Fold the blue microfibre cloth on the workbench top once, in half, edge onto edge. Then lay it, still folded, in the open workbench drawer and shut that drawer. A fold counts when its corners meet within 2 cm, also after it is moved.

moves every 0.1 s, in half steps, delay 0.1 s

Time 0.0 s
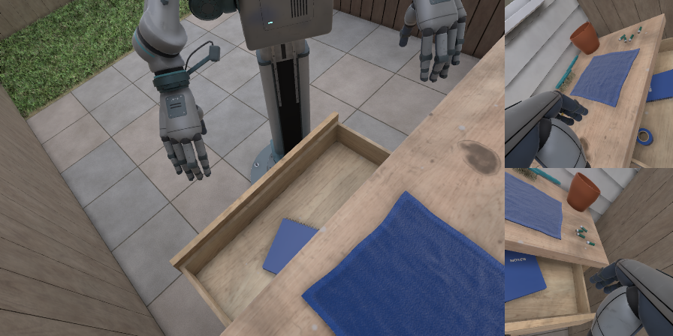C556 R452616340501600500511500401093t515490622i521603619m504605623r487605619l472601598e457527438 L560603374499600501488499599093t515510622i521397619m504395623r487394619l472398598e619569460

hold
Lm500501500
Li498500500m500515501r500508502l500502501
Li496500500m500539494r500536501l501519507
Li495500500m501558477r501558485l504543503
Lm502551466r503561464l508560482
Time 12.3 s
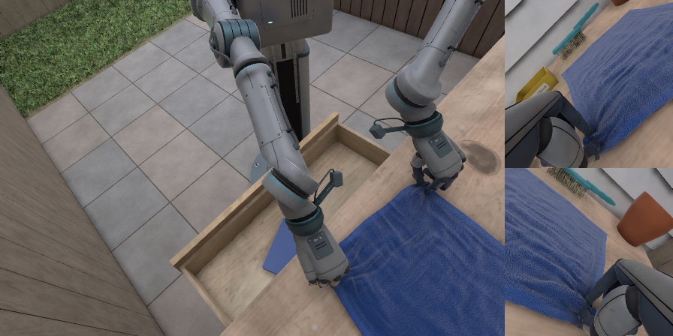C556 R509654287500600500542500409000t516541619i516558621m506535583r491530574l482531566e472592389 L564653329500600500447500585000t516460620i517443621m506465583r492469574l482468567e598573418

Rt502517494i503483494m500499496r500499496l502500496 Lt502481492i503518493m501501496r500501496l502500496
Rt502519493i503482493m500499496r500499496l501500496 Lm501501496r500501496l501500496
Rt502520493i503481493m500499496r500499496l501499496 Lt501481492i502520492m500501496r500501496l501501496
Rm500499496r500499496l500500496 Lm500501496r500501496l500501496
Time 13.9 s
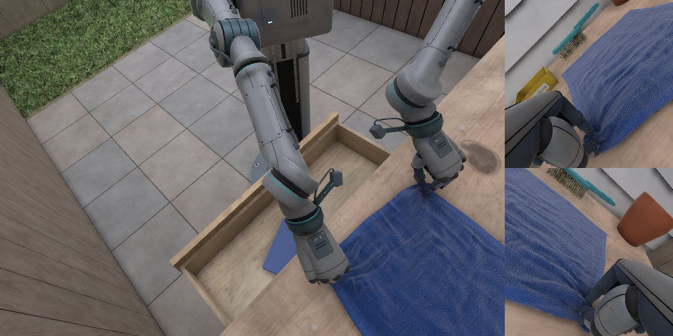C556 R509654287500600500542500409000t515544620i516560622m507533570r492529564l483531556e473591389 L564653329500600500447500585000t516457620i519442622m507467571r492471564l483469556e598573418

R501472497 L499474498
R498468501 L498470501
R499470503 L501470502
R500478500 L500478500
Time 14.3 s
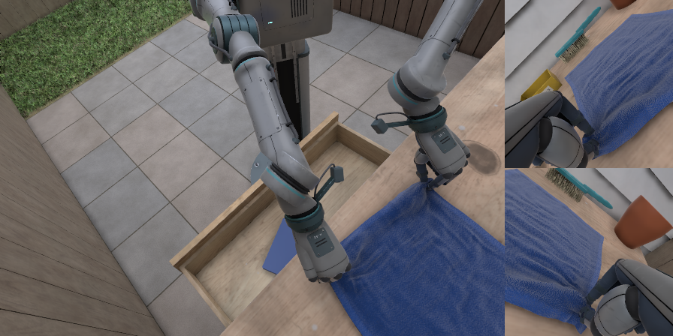C556 R509649287500600500542500409000t515545620i516560622m507533570r492529564l483531556e473588390 L564648329500600500447500585000t516457620i519442622m507467571r492471564l483469556e598571420

R502488499 L500488500
R499494498
hold
L500500500
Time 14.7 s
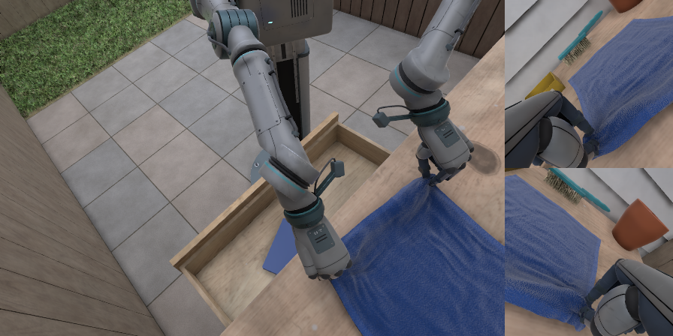C556 R509646287500600500542500409000t516545620i516560622m507533570r492529564l483531556e473586390 L564644329500600500447500585000t516457620i519442622m507467570r492471564l483469556e598570420

hold
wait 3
R500498500 L500498500
hold
hold
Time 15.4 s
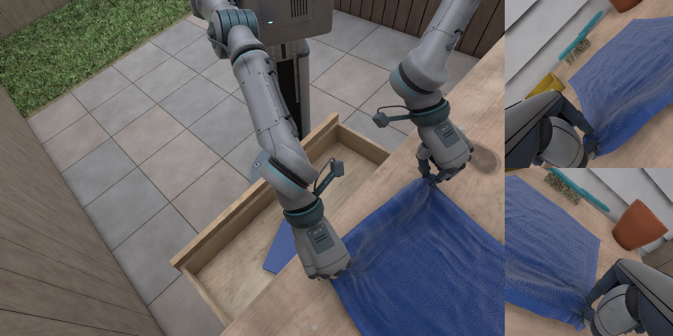C556 R509645287500600500542500409000t516545620i516560622m507533570r492529564l483531556e473586390 L564644329500600500447500585000t516457620i519442622m507467570r492471564l483469556e598570420

hold
R496486501497500499500 L493486505497498499500
R491470504495498498500 L488468507495498498500
R481444507492496497500 L477442513492498495500
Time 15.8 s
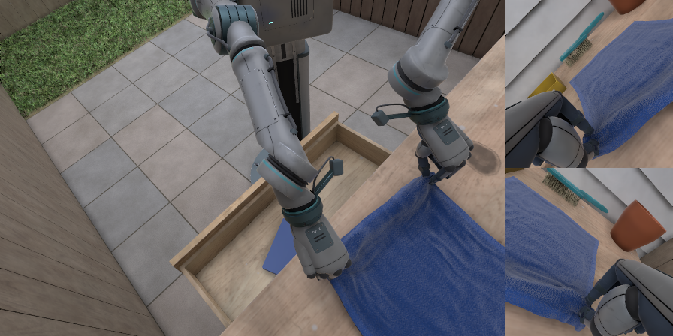C556 R509643287501600499542499409000t516545620i516560622m507533570r492529564l483531556e473584390 L563642329500600499446501584000t516457620i519442622m507467570r492471564l483469556e598569421

R474422510490496495500 L468420518491496493500
R470408511489496493500 L465408520491494493500
R467404510489494493500 L463402520491494493500e481456518
R470402511492494497500 L464400518492496495500
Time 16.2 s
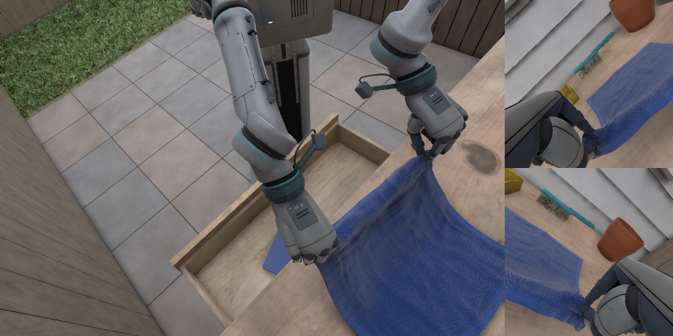C556 R503626289505599491545490411000t516545620i516560622m507533570r492529564l483531556e471567395 L557625333505600492444510582000t516457620i519442622m507467570r492471564l483469556e595560424

R473400512495496498500e485448527 L467398519494496496500
R475400514 L471400520
R475400514500498500500 L473398519500498500500
R476402516 L475402518
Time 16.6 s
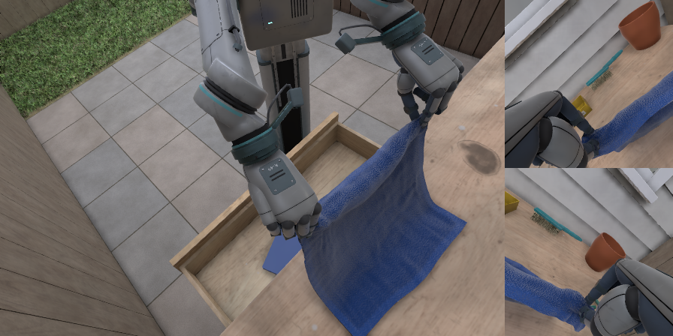C556 R498604291506599487547486413000t516545620i516560622m507533570r492529564l483531556e467555401 L551603337508599488442514580000t516457620i519442622m507467570r492471564l483469556e591551429

R478402515500498500500 L475402518500498500500
R479414517 L477412519
R481428518 L481426518500498500500
R490456512 L487456511
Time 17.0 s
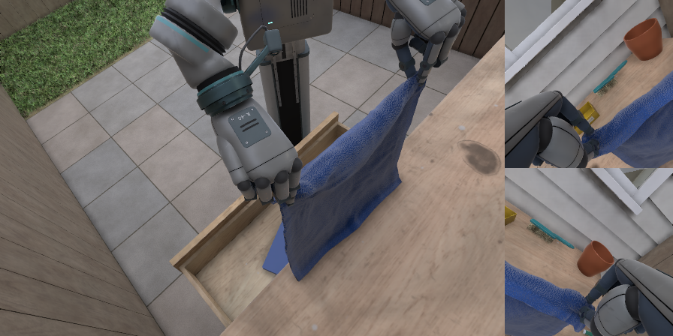C556 R493584295507599487549486414000t516545620i516560622m507533570r492529564l483531556e463549405 L545583342508599488441514580000t516457620i519442622m507467570r492471564l483469556e585543433

R497486503 L496486501
R511518485497500499500 L513518484
R527536469494500496500 L529536470
R542544454489500493500 L544546453
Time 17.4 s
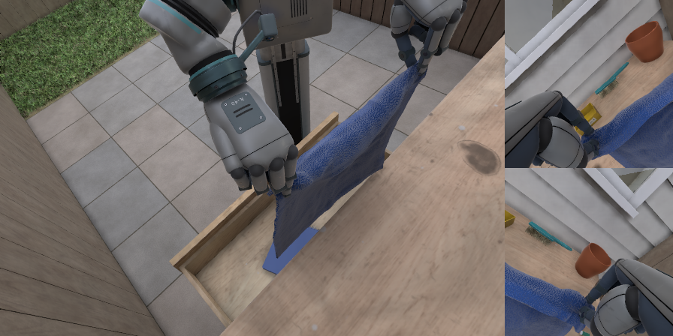C556 R494583294508599486548484414000t516545620i516560622m507533570r492529564l483531556e462548405 L546581341508599488441514579000t516457620i519442622m507467570r492471564l483469556e584542434

R553548443484500491500 L553548442
R553554443481498488500 L555552441500500500500
R550560447478498487500 L552558444
R545568451473500485500 L547566450
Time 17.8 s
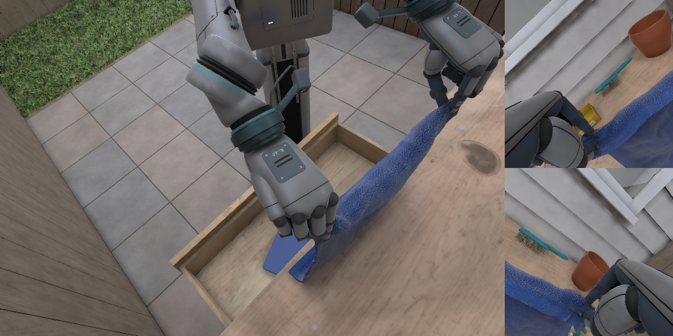C556 R505594282515596475547471417000t516545620i516560622m507533570r492529564l483531556e465559398 L557592328508599489441514579000t516457620i519442622m507467570r492471564l483469556e587548428

R544578453470500482500 L546576453
R542582454467498480500 L542580454
R541584457468498482500 L541580455
R531584463473500485500 L535582461e511548472
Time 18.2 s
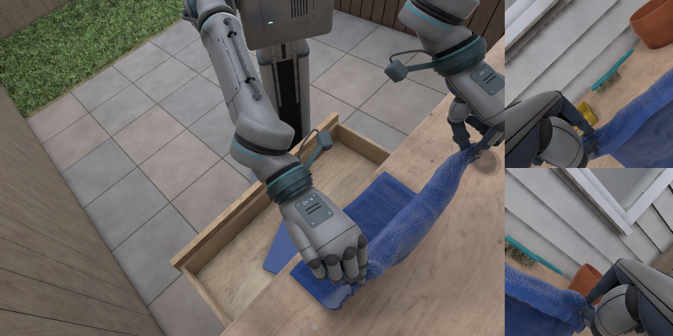C556 R515610272526585455543448426000t516545620i516560622m507533570r492529564l483531556e464570392 L566608318508599489441514580000t516457620i519442622m507467570r493471564l483469556e589557422

R520584469481502488500 L528584472500500500500
R504572481494502496500 L513574489503500501500
R498566501505500502500 L499564503505500502500
R494548517516500509500 L485550516507500506500
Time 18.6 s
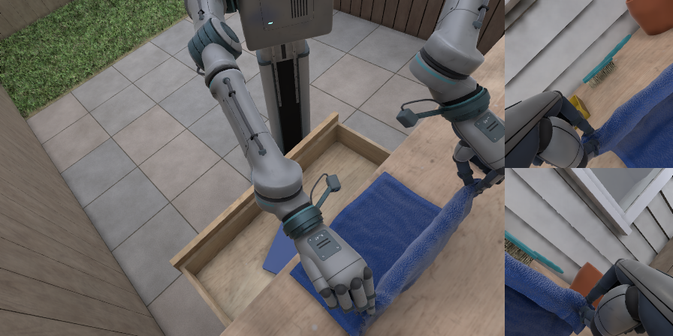C556 R518627266530579447539439431000t516545620i516560622m507533570r492529564l483531556e462590387 L571626313507599491441512580000t516457620i519442622m507467570r492471564l483469556e590566416

R481538524525500514500 L476540526510500509500
R474526527530500517500 L472534532510500509500
R471526530533500520500 L469532535509500507500
R467522532533502520500t503518492 L467528536507500506500
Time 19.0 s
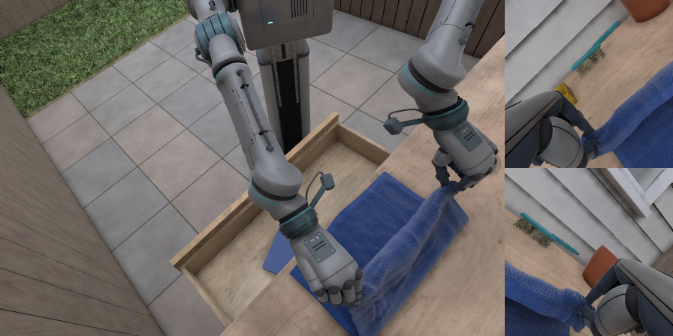C556 R514636272522590463545457422000t516545620i516560622m507533570r492529564l483531556e465587388 L565635319502600497440503580000t516457620i519442622m507467570r492471564l483469556e591568416

R466522534533502520500 L465524537503500503500
R468522534530502518500 L465522537
R471518530527500515500t502518491 L468520534
R479514523521500511500 L477514524
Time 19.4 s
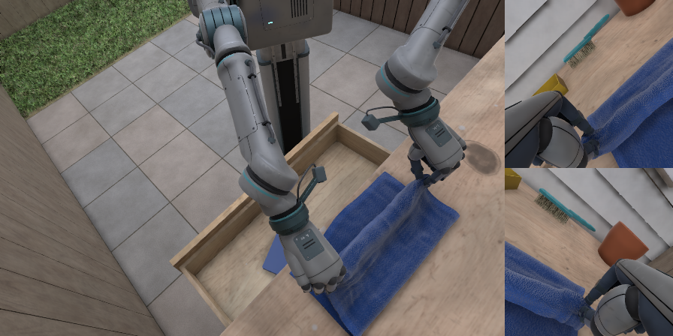C556 R506641280508599485548483414000t516545620i516560622m507533570r492529564l483531556e468584389 L558640327500600499440501580000t516457620i519442622m507467570r492471564l483469556e592568417

R484510515514502508500 L486510514
R492506507507500506500 L492506507
R499500503
hold
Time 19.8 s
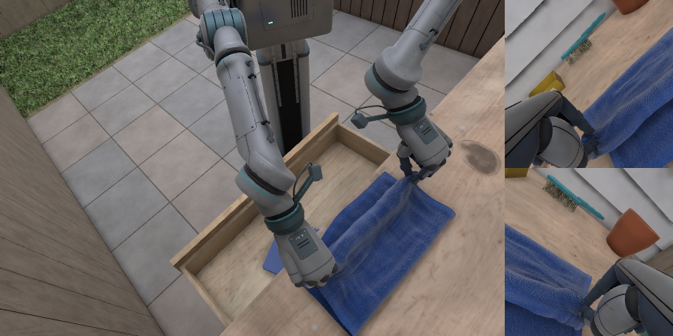C556 R503643283503600494549493413000t516545620i516559622m507533570r492529564l483531556e467585389 L555642330500600500440500580000t516457620i519442622m507467570r492471564l483469556e592567417

hold
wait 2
R493504503501498504500 L489504506500498500500
R484508504501494508500 L478508515500494500500
R475512507501490513500 L465512522500490500500
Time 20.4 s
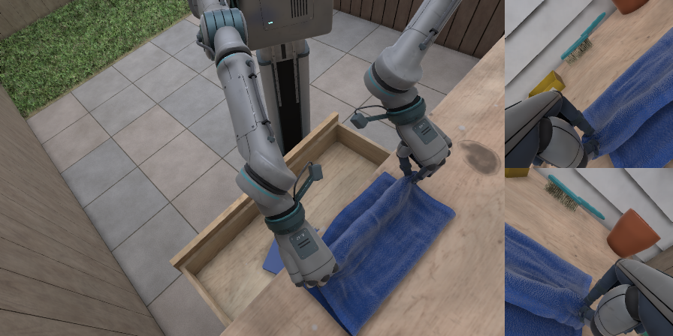C556 R503643283502600494550494413000t516544620i516559622m507533570r492529564l483531556e467585389 L554642330500600500440500580000t516457620i519442622m507467570r492471564l483469556e591567417

R471516509500490517500 L460514524500490500500
R480518503501492513500 L472518517500492500500
R495522498500496506500i504477492 L491522505
R506526493 L504526494
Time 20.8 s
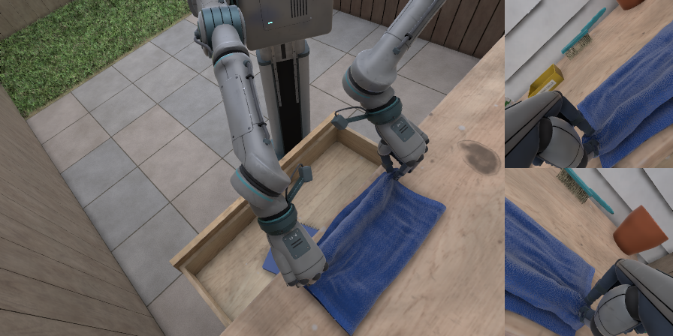C556 R498646284493600494556499417000t516544620i516559622m507533570r492529564l483531556e467584389 L548645335500600499434501575000t516457620i519442622m507467570r492471564l483469556e588566414

R511526489i504478492 L509526490i501520492r499500499
R508520493t501509495i502486496m500500503r500500502l500500502 L508520493t501491496i500512496m500500503r499500502l500500502
R503514497t500492500i500502500m500502510r499501507l500500505e493558498 L505512496t500508500i498497500m500498509r499499506l500500505e501506497
Rt499479501i499513501m500502511r499502512l500501510 Lt500520502i497486501m500497515r500500509l499499512e504508499
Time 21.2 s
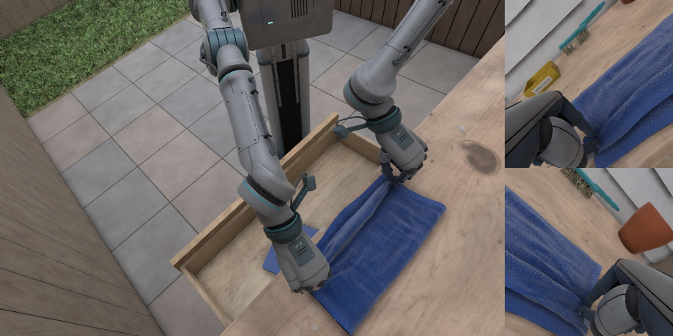C556 R499652283492600494556500417000t516544621i516559622m507533570r492529565l483531557e466595387 L549650334500600500434500575000t515457620i518442622m507467571r492471565l483469557e587569413

Rt500478501i499516501m500501507l499501508 Lt500522502i497484501m500497512r499498510l500499508
Rt500483501m499502505r500502506 Lt500520502i498487501m500498508
Rt500493501r500501503l499501506e498506501 Lt499508500i499495500r500499503l500499502
R500498500i500501500m500501503 Lt500501500i500499500r500499502l500499502
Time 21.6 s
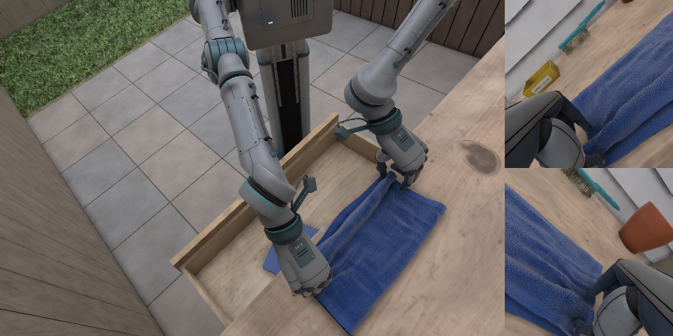C556 R499652283492600494556500417015t515523621i515572623m507535581r491531576l482532566e465600387 L549651333500600500434500575017t515478622i515427623m507464586r491469576l482468566e588570413

Rm500501503 Ll500499504
R500500500501500502500 Lt500498500
Rt500503499i500502500m500501503 Ll500500502
R500496500t500508498i500497500m500500501r500499498l501500499 L500496500
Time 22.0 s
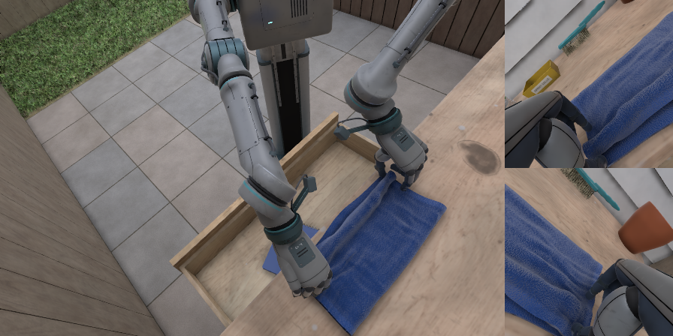C556 R499652283492599494556500417019t515521622i515574623m506536585r491531578l482532570e465600387 L549651333500600500434500575019t515479622i515426623m507464587r491468578l482467569e588570413

R500490500t501512497i501492499m500498496r500499496l501499496 L501490497l500500501
R500474500t501513497i501489499l502499496e505474502 L504474494
R500462500t499494501i499502500m500501502r500500501l500500502e507460502 L508460493500498500500
R500460500m500501503l500501502e504470500 L509458495
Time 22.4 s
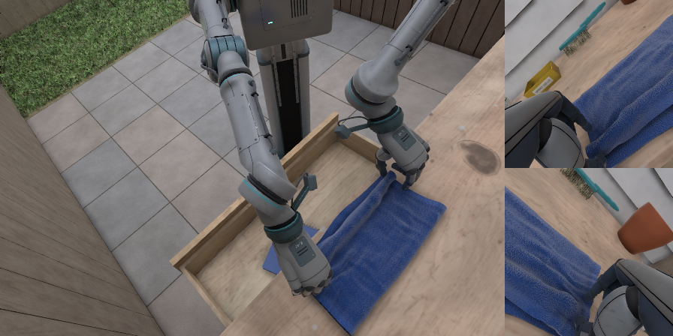C556 R499649283491599494556500417004t516532620i516567622m506535583r492531576l483531567e466597387 L549648333500600500434500575018t515479622i515426623m507464587r491468578l482468570e588569413

R500468500t499489502i499507501r500501502e503486501 L507468495
R500482500m500500502l500501502 L502484495
L501496497
hold
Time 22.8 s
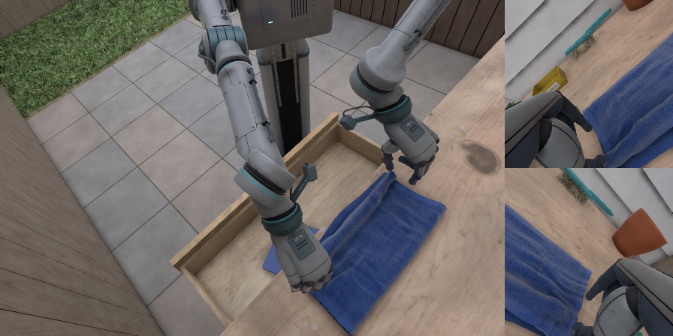C556 R499642283491599494556500417017t515522622i515573623m506536586r492531578l482532569e466593387 L551641332500600499434500575018t515479622i515426623m507464587r491468578l482468570e588566415

hold
L494508507
L487516511
L486526509
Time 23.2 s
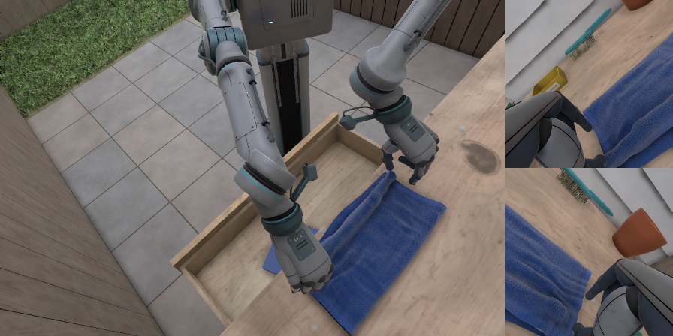C556 R499642283491599494556500417018t515522622i515573623m506536587r492532578l482532570e466593387 L550642332500600500434500575018t515479622i515426623m507464587r491468578l482468570e588566415

Re503494501 L488532509
L491530505
L496524501
L500512500
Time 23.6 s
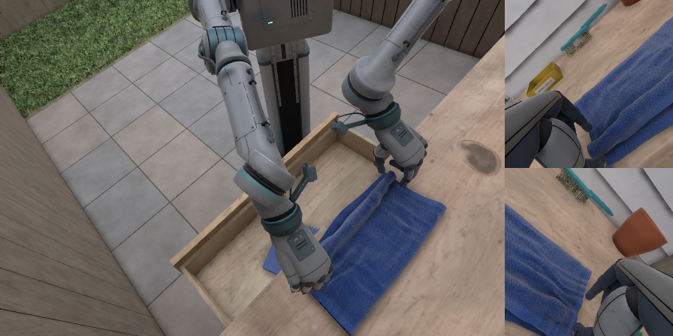C556 R499643283491599494556500417018t515522622i515573623m506536587r492532578l482532570e466593387 L548648334500600500434500575018t515479622i515426623m507464587r491468578l482468570e587568413

hold
hold
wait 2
L500498500
Re503494501
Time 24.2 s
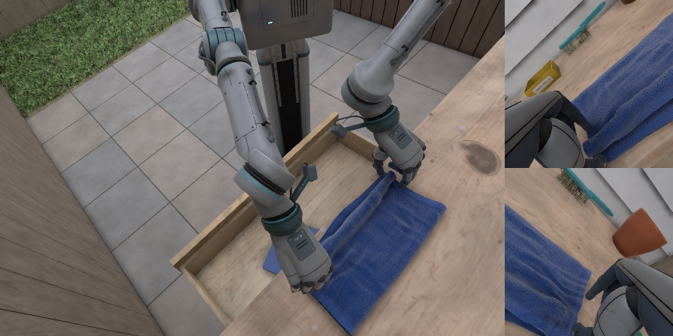C556 R499642283491599494556500417018t515522622i515573623m506536587r492532578l482532570e466594387 L548650334500600500434500575018t515479622i515426623m507464587r491468578l482468570e587569413

hold
hold
Lt500496500i500503500
hold
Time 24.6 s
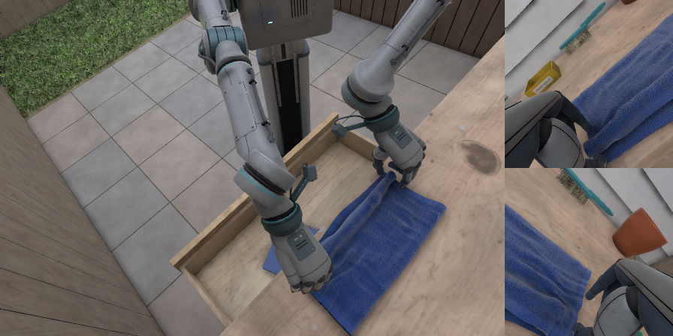C556 R499643283491599494556500417018t515522622i515573623m506536587r492532578l482532570e466593387 L548649334500600500434500575018t515479622i515426623m507464587r491468578l482468570e587569413

Lt500496500i500503500
Lt500496500i500502500
Lt500496500i500502500
Lt500496500i500502500
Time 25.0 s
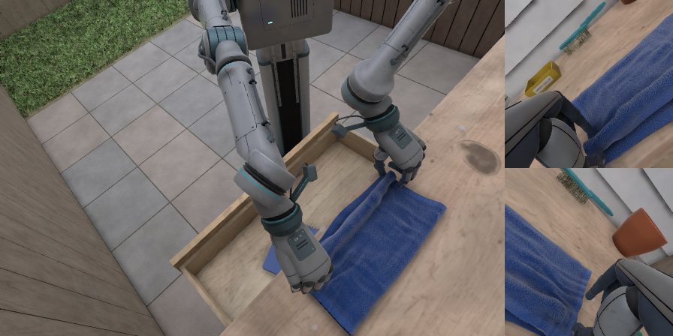C556 R499643283491599494556500417018t515522622i515573623m506536587r492532578l482532570e466593387 L548649334500600500434500575012t515474622i515430623m507464587r491468578l482468570e587569413

Lt500496500i500502500
Lt500496500i500502500
Lt500496500i500502500
Lt500496500i500498500
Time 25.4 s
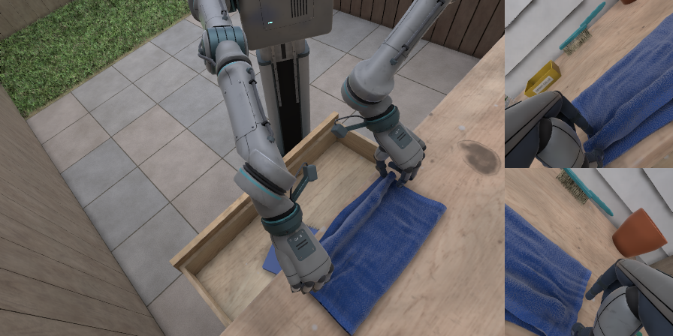C556 R499643283491599494556500417018t515522622i515573623m506536587r492532578l482532570e466593387 L548649334500600500434500575006t515469622i515432623m507464587r491468578l482468570e587569413

Lt500496500
Lt500496500
Li500498500
Lt499497500i499498500
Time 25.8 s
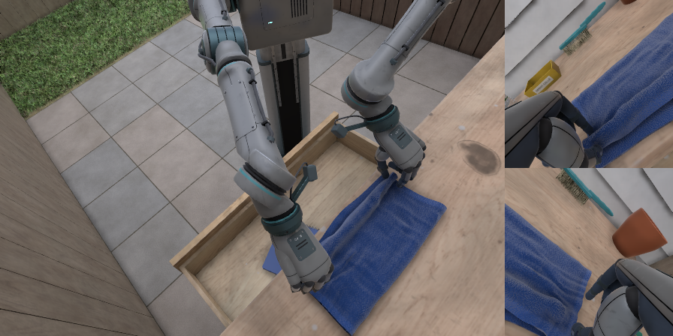C556 R499643283491599494556500417018t515522622i515573623m506536587r492532578l482532570e466593387 L548649334500600500434500575002t516465622i515430623m507464587r491468578l482468570e587569413

Lt499497500i499498500
Lt500497500i500498500
Lt500497500
Lt500496500
Li500498500
Lt500496499i500498500
Lt500495499i500498500
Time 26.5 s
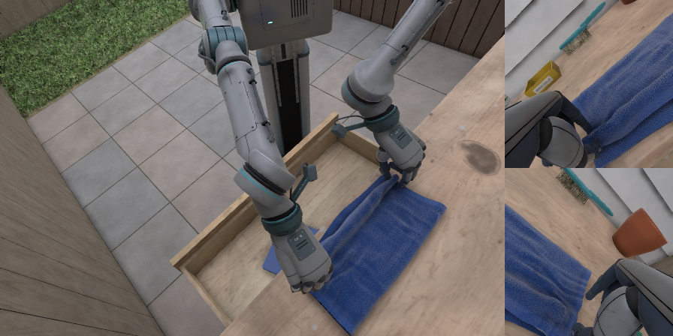C556 R499643283491599494556500417018t515522622i515573623m506536587r492532578l482532570e466593387 L548649334500600500434500575000t515460623i515427623m507463587r491468578l482468570e587569413

hold
Lt500498499i500501500
Lt501491496i501509499m500501497r500501497l500500499
Lt499496499i499503500m500501499r500500499l500500501
Li499502500
hold
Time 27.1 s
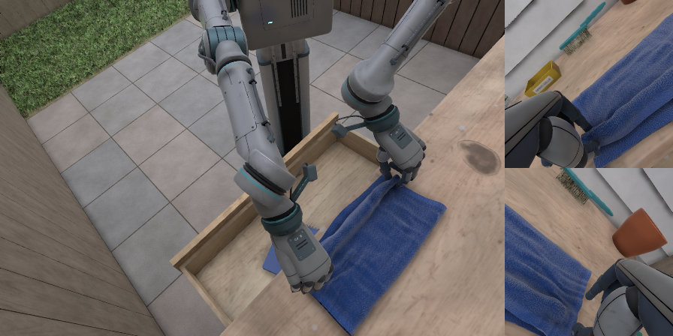C556 R499643283491599494556500417018t515522622i515573623m506536587r492532578l482532570e466593387 L548649334500600500434500575000t516457621i516431622m506463587r491469577l482468569e587569413

Li500502500
Lt499495499
Li500503500
hold
Lt499494499i500503500m500501500
Li500504500
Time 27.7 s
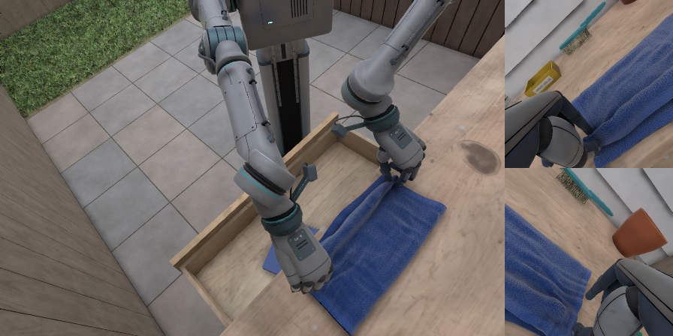C556 R499643283491599494556500417018t515522622i515573623m506536587r492532578l482532570e466593387 L548649334500600500434500575000t516459623i515433623m506463587r491468578l482468570e587569413

Lt499499499
Li501504499
Li501505499
Li500502500
